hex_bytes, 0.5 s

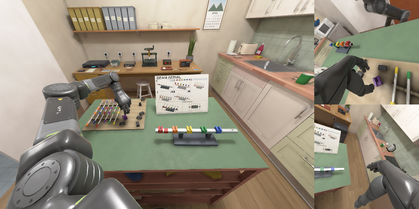R 375 36 176, 0 100 0, 62 0 79, 96, tips 15 -12 123, 21 106 124, 4 106 125, -13 107 122, -28 104 102. L -235 464 543, -4 100 3, -71 -5 70, 43, tips 15 -17 125, 24 -76 126, 7 -76 125, -10 -41 66, -22 -39 60. Base. Head 38 36. Camera 555, -1 61 79, 100 2 0

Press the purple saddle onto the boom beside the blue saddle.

7FE80780280080080000080080080080080080080080080080080080080080080082485F90C8867F28F98A8800800800800800800800800800800800800800800800800800800800800
